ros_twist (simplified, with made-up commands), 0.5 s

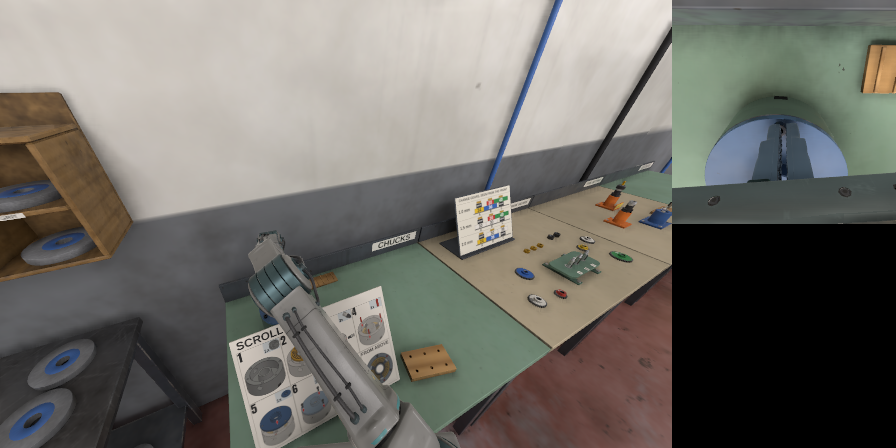R 641 320 97, 1 0 -100, 43 -90 1, 4. Base. Camera 8 140 774, 85 -6 -53, -7 -100 0

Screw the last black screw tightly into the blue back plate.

twist: {linear: {x: 0.001, y: 0.002, z: 0.073}, angular: {x: 0.00, y: 0.00, z: 0.00}}
gripper: {position: 0.008}
cmd_vel: {linear: {x: 0.000, y: 0.000}, angular: {z: 0.004}}
